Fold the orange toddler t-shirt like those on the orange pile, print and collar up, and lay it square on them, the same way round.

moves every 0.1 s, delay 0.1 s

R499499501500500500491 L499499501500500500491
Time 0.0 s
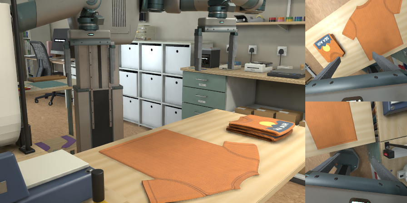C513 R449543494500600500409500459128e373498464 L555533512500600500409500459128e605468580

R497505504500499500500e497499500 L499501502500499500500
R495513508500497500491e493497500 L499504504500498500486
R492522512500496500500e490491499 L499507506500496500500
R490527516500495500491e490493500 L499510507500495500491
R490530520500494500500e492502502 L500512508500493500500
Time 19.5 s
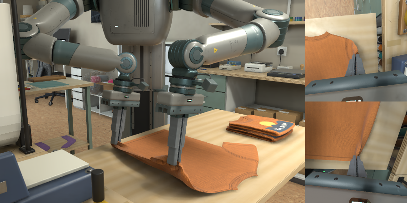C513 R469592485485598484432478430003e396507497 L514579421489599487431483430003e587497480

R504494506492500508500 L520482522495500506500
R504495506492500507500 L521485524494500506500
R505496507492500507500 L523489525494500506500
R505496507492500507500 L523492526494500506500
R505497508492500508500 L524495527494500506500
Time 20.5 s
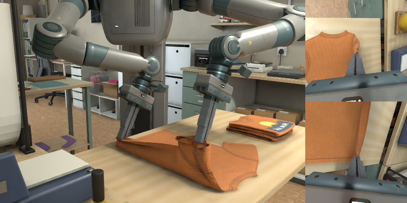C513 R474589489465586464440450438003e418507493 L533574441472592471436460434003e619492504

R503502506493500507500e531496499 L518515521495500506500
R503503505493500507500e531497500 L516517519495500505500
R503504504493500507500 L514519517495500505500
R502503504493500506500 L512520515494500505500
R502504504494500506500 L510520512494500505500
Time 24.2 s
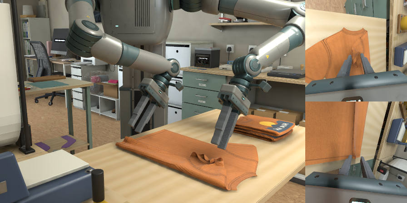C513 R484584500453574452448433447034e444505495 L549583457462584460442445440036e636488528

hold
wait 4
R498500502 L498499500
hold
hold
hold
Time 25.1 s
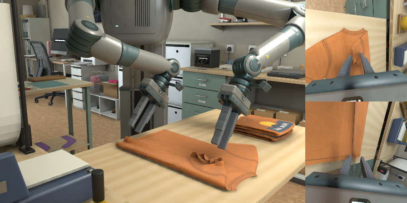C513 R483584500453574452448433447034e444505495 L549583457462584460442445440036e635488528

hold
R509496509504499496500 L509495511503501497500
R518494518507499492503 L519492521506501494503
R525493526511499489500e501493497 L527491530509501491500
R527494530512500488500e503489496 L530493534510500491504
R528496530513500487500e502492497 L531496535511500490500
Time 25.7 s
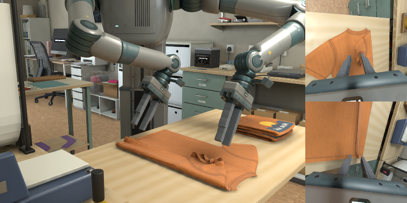C513 R488583504459580457444440442037e444505495 L554582462466587465439452438039e637484530

R528499530513500487504 L532500535511500490500
R527502530514501487500 L531503535511500490500
R526505530514500487500 L530505533511500490500
R524507528513500487500 L528507532511500490500
R523508525512500487500 L526509529510500490500
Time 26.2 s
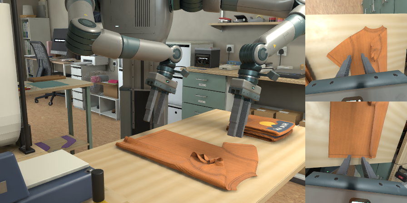C513 R500583516474593474435463433041e443505495 L567582476479596479433470432040e641478535

R520509523512500488500 L523510526510501490500
R518510520511500489500 L520512523509501491500
R515511517511500490500 L517512519509500491500
R513511515510500490500 L514513517508500492500
R510511512509501491500 L511512513507500493500
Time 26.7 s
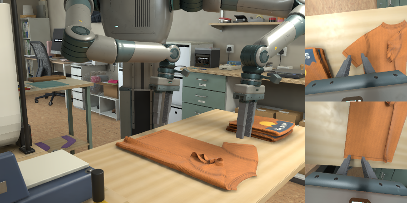C513 R508586524489599488431484429041e438510496 L576586485491599491430487429040e641478536

R507509510507500492500e484515506 L508510510506500494500
R504506506 L505506506
R502503503502500497500
hold
hold
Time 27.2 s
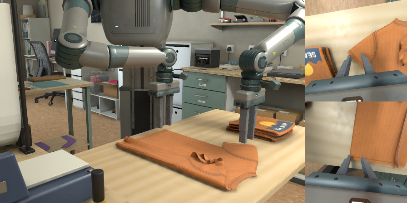C513 R511591528500600499430499428041e433515498 L580590489500600500430500429040e639481534

R499499501
L499499501
R496498499500500500493 L496498498500500500493
R491496495 L490495494
R485494489500500500492 L482492487500500500488
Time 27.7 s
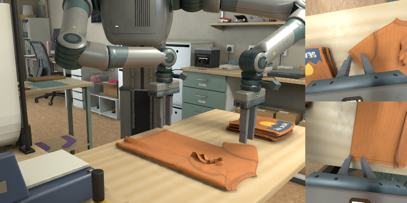C513 R511590528500600500430500429034e432516498 L580590489500600500430500429033e639481533

R479492483500500500493 L475490480e488511477
R474490477500500500491 L468490474500500499493e484513469
R469490472 L463489468
R464490468500500500493 L458490462499500500494
R460491464 L453490458
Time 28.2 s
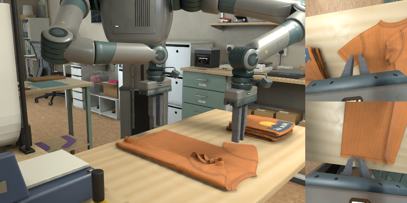C513 R502587519500600500430500429013e423511495 L569587479500600500430500429013e634485524

R457492462500500500495 L450492456499500500495
R457494460 L449495456
R457497461500500501497 L451498456500500499493
R460501463 L454502459
R464504468 L459505464e459515463
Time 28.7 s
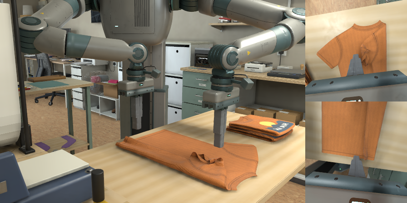C513 R484585503500600500430500429000e403503493 L548585460500600500430501429000e620494506

R470508473 L465509470e465513471
R476511479500500500500 L473512476e471511478
R483514485 L480515483
R489515491 L487517490
R494516497 L493518496
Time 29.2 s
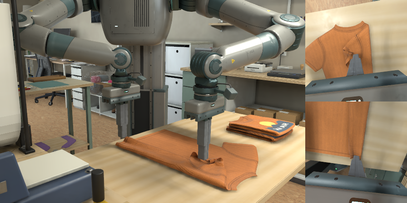C513 R474589493500600500430500429000e392500495 L537589450501600501430501429000e605500494

R499513501 L499514501
R502509504 L504509506
R505504506 L508503510
R506501508 L511501513
R507500509e506507501 L512499514
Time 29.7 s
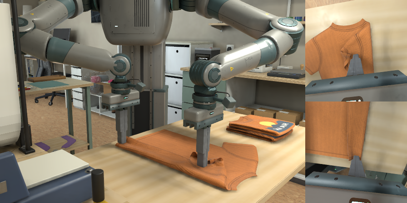C513 R474594493500600500430500429000e392503496 L537595450501600500430501429000e604503494

R507501509 L513499515
R507501509 L512499515
R508501509 L513499515
R508500509 L513499515
R507501509 L514499515
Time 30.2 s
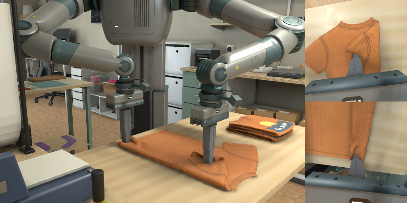C513 R477595496500600500430500429000e395505496 L542595456500600500430500429000e610502499

R507501509 L513499515
R507501510 L513498515
R507500510 L512498515
R507500510 L513499515
R507500509 L513499515
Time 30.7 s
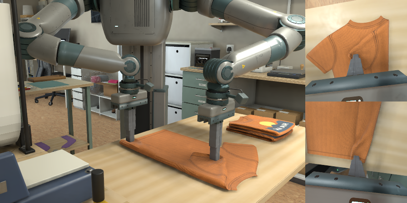C513 R480595500500600500430500429000e398507496 L548595461500600500430500429000e615500504

R507499509 L513499515
R508499509 L513499515
R508499510 L513499515e511492510
R506500508 L511499513
R503499506
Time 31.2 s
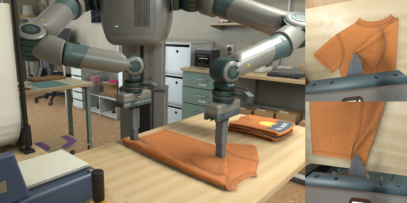C513 R484595503500600500430500429000e401508496 L553595467500600500430500429000e621498509

hold
hold
hold
R505497505500500500509 L505495505499500500510
R511494511500500500518 L511492510499500500518
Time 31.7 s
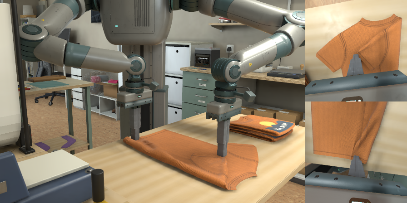C513 R484595504500600500430500429000e402509496 L555595468500600500430500429000e622496510

R519491518 L517490516
R523489522500500500509 L521490520500500501509
R526490526 L524490523
R528491528500500499509 L527491525500500500509
R530494531 L528493526
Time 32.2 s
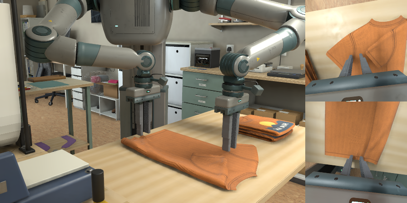C513 R492592510500600500430500429027e410510495 L562592474500600499430499429027e628492517

R531496532 L530496527
R531499532e538514506 L530498526
R531500530e538514508 L529500525
R528502528e534514509 L526502522
R523502524 L522502519
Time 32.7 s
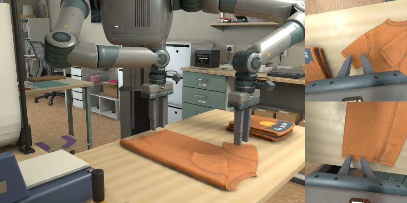C513 R506591524500600500430500429036e424514497 L575591485500600499430499429036e636484528

R515502516 L514502513
hold
hold
hold
hold
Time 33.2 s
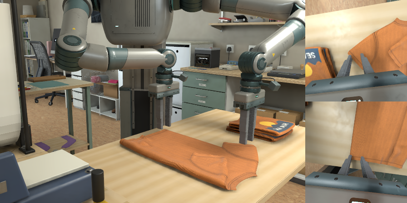C513 R511592529500600500430500429036e432517499 L580592489500600499430499429036e639481533

R500502501 L500502502501500500500
R502506502 L501506502
R503509502499500501500 L501509502
R503509502 L501509501
R502506501 L501506501
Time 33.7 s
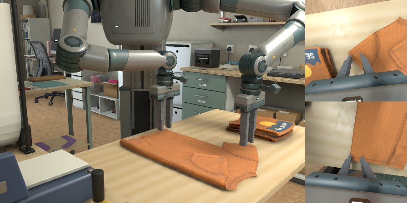C513 R512594529500600500430500429036e433518500 L581594489500600500430500429036e639482533

hold
hold
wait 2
R499501501 L499500501
R499502501 L499502501
R499504501 L499503501
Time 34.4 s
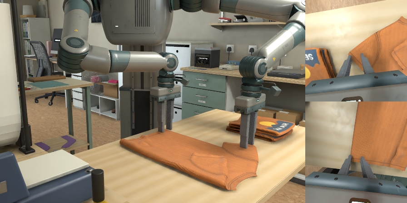C513 R513595529499600500430499429036e434519500 L581595489500600500430500429036e639483533

R500504501 L499503501
R500504501 L500503501
R500503501 L500503501
hold
R499502501
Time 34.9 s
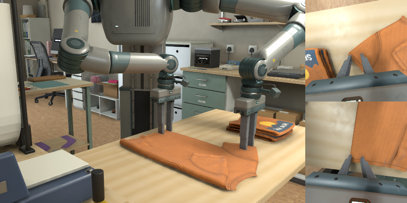C513 R513597529499600499430499429036e434519501 L581597489500600500430500429036e638483532

L500501501
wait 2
R499502501500500499493 L499501500500500500493
R498501500 L498501499
R497501499500500500490 L497501498500500500490
R496502498 L496501498500500500494
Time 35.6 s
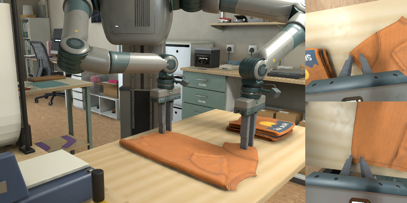C513 R513597529500600499430499429029e434519500 L581597489500600500430500429029e638483532

R496502497500500500496 L496501498500500500490
R495501497 L496501498
R495501497500500500494 L496501498500500500496
R495502496 L495501497
R495502496500500500494 L495502497500500500494
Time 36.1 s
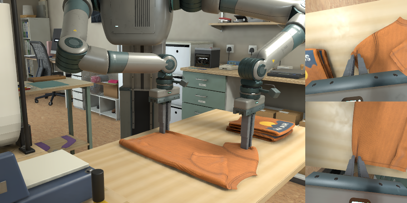C513 R512597528500600499430499428012e432519500 L580597488500600501430501429013e638484531

R494502496500500500494 L494501496500500500494
R494502497 L495501497
hold
hold
hold
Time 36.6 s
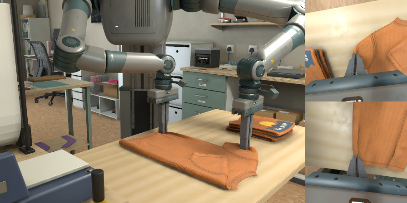C513 R510597527500600500430500428005e431518499 L579597487500600501430501429005e637485529

hold
R498502500500500500497 L499502500499500500497
hold
hold
hold
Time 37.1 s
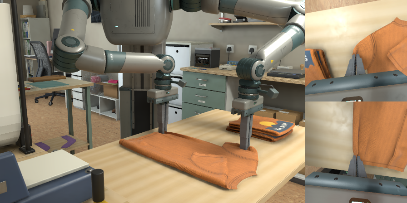C513 R510597526500600500430500428004e430518499 L578597487500600501430501429004e637485529

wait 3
R498498500501501499500 L499494501501500500500
R498494500502501498500 L498487500501500499500
R498492500503501497500 L497480499502500498500
R498490500503500497500 L496476498503500497500
R498490500504500497500 L495475497504500496500
R498490499504500496500 L493475494504500496500
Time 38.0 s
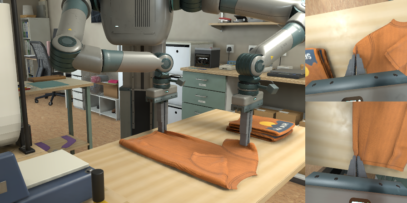C513 R510595526503600503430504429004e428518499 L578592486502600502430503429004e637484529

R497491498504500496500 L490475492504500496500
R496491497505500495500 L488475489504500495500
R495491497505500495500 L485476487505500495500
R494491496505500495500 L483477485505500495500
R494492496505500495500 L481479483505500495500
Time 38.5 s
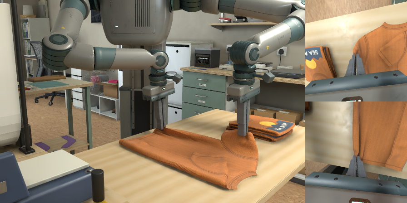C513 R509591525508599509430512429004e421516498 L574582482508599508430512429004e634485523

R493492495505500494500 L479481481505500495500
R493493495506500494500 L478484479505500495500
R492494494506500494500 L476487477505500495500
R492496494506500494500 L475491476505500495500e468510462
R492497493505500495500 L474495475505500494500e465509461
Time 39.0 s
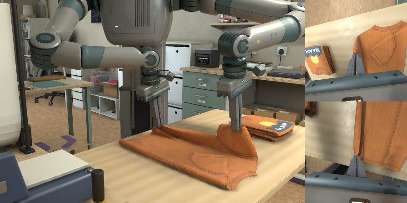C513 R506588522516597517432523431004e412515498 L566575474515598516432521430004e624489509

R493498494505500495500 L474499476504500494500
R492500494505500495500 L475502476504500494500
R493501494505500494500 L476506478504500495500
R493502494505500494500 L477509478505500495500
R494503495505500494500 L479513480505500495500
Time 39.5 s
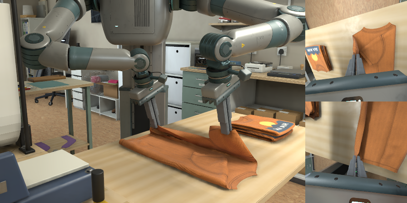C513 R503588519522595523433532433004e403516500 L556574464521595522434531432004e610493495

R494504496505500495500 L481515482504501495500
R494505496505500495500 L483517485504501495500
R495505497505500495500 L485518487503500496500
R496505498505500495500 L488519489504500496500
R496505499505500496500 L490520491503500496500
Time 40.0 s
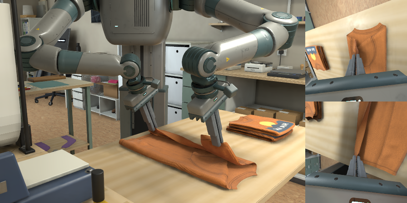C513 R501590517530590531437543436004e397518502 L548581455528591529436541435004e595499485

R497505499504500496500 L493520494503500496500
R498505499504500496500 L494519496503500496500
R499505500503500496500 L496518498503500497500
R499505501503500497500 L497515499503500497500
R499503501 L498510500
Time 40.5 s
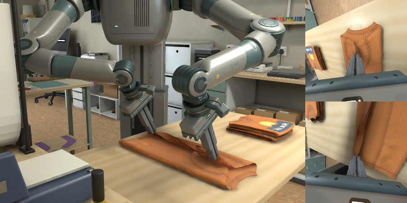C513 R500592516535586536439551439004e394520505 L545590452533588534439548437004e584504482

L499505501
hold
hold
hold
R501498503500500500510 L502497503500500500513
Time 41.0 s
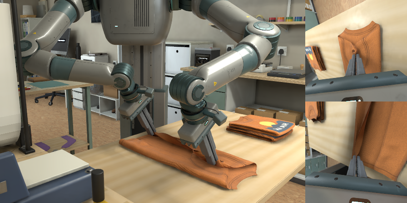C513 R500593516537585538440552439004e393521506 L544593452535587536439550438004e582506481

R502497504500500500520 L503496505500500500526
R503496505 L505494507
R503496505499500500500 L505494507499500501500
R502497504495500505500 L503497505495500505500e517494506
R500499502489500510500 L501500502490501509500
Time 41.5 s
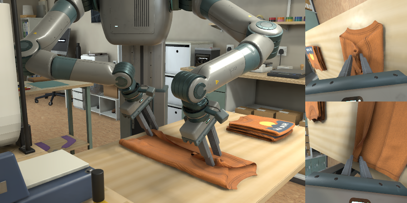C513 R501592517536585537440552439024e394521506 L546591454534587536439549438030e584505482

R498500500485500514500 L499502500486501513500
R497500499483500516500 L499502500484500515500
R497500498483500516500 L498502500484500516500
R497500498482500517500 L497502500484500516500
R496501498482500517500 L497502500484500516500
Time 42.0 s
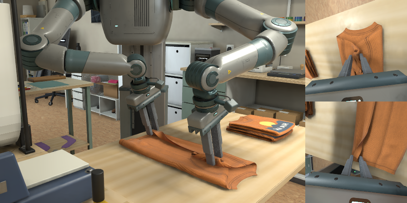C513 R501592517520596520433529432024e403516500 L546592454519596519432527431030e599503490

R496500497483500516500 L497501499484500515500
R495500496486500513500 L494500496487500513500
R493499494490500510500 L490499493490500510500
R491499492492500508500 L487498490493500508500
R490499491494500506500 L485498489494500506500
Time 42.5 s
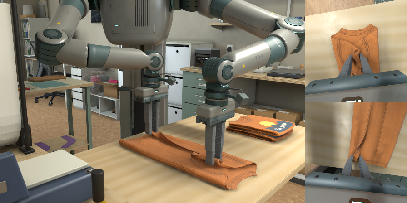C513 R499593515499600499430499429024e418512496 L545593452499600499430498429030e611502501

R490499492494500506500 L486497489494500506500
R491500493494500506500 L486497489494500506500
R492499493494500506500 L486497490494500506500
R491499493494500505500 L486498490494500505500
R490499492495500504500 L486498490495500504500
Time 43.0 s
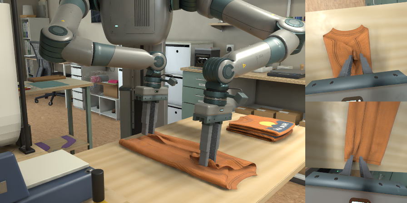C513 R496593511490599490430486430024e423509494 L539593447490599490430486430030e612503502

R490500492496500503500 L486499489496500503500
R490500492498500502500 L486499489e491502492
R491500492 L486499489
R491500492 L486498489
R491500493500501500503 L486497490
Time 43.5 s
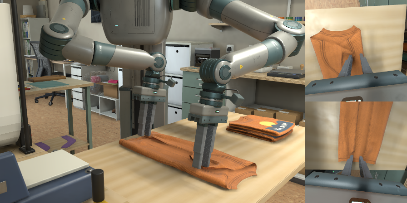C513 R492593508486598485431479430024e423508494 L533593442486598485431480430030e610504500

R491496494500504499500e487500500 L489492492500502500500
R492491495501508498503e485500500 L493486496501504499503
R491486495502512497500e481499500 L495479501502506497500
R490483495502515496503 L494475505503508496500
R486481494502518495500 L493472508503509495500
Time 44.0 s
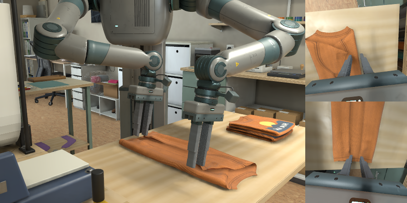C513 R489591505486598487426482435030e417507493 L530589439487598487429481433033e606504496

R482481493502520494503 L492472512503510495504
R478482492502521494500 L491472517503511495500
R474484492503521494500 L490474523504511495500
R472486492503521495500 L489475527504511495500
R469488491503521495500 L489478531504511495500
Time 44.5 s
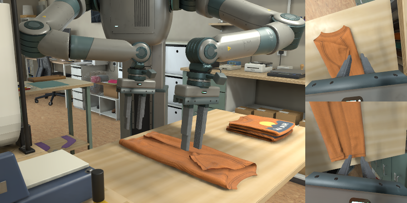C513 R481584501492599494410490458036e404506494 L526578444492599493418489443037e604499492

R469490492502520495500 L488481534504510495500e494491491
R468492492502519495503 L488484535504510495500
R470495493502516496500 L489487534503508496500
R474496494502514496500 L490489530503507496500
R482498497 L494493521
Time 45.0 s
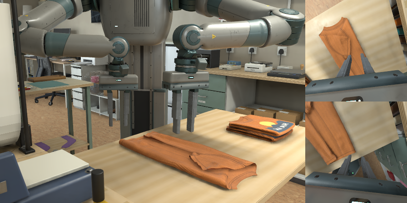C513 R469580498498600499401498485039e386505499 L522571457498600498411497455037e602496489

L496496511501503499500
hold
L500499502
hold
hold
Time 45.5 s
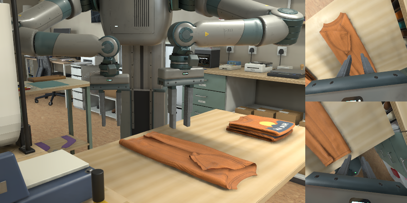C513 R464580497500600500400500492039e380504502 L521569462500600500409500459037e601496489

R499499501
hold
L499499501
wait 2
B498501505
B494504519
B489507537
B484510551
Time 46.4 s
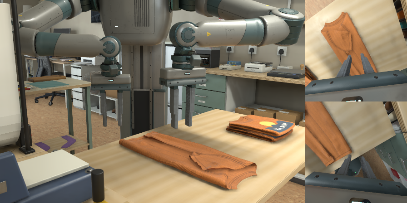C513 R467580497500600500401500490039e383504500 L523569464500600500410500457037e604496492

B482512558
B482512555
B486509544
B492505525
R495500498500501499500
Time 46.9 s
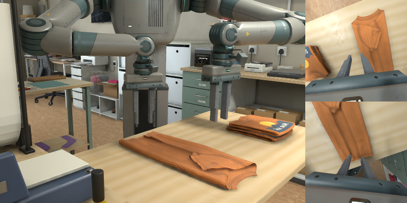C513 R494579504500600500404500472039e410504491 L556569482499600500419499441037e629496524

hold
R498500499
hold
hold
hold
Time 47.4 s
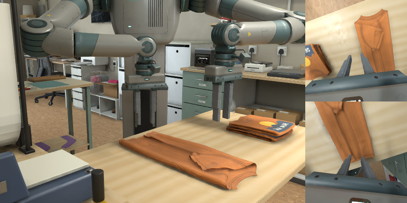C513 R494580503501600500404501471039e411504490 L556570482500600500420500440037e630496526

hold
hold
hold
hold
hold
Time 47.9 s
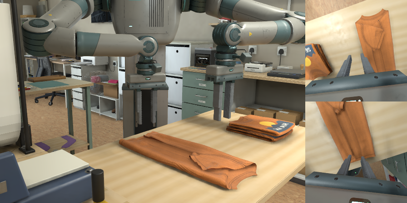C513 R495580504500600500404500471039e411504490 L557569483500600500420500440037e630496526

hold
R496499499500503500500 L491500508499504500500
R493499497500506500500 L482500514498508500500
R490500495500509500500 L473502521498512500500
R489500495500510500500 L469502523497513500500
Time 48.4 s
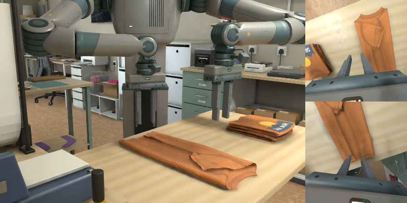C513 R494579503500600500404500474039e410504491 L555570485500600499418499443037e629496526

R488501494500512500500 L466503526497515500500
R488501494500513500500 L464504527497517500500
R488501494500514500500 L463505528497519500500
R488502493500514500500 L461506528496520500500
R488503493500515500500 L461507528496520501500
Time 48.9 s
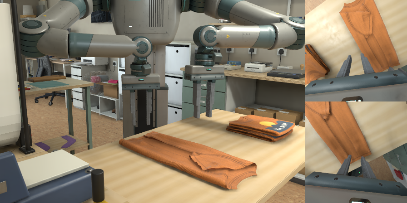C513 R489580501500600500400500490039e405505492 L541571495499600495407497463037e623501522

R487504493499516500500 L461508527496521501503e475513485
R488504494499517500500 L462509526496522501500
R489505495500517500500 L462510524496523500500
R490506495500518500500 L464511522495523500500
R490507495500518500500 L466512520495523500500
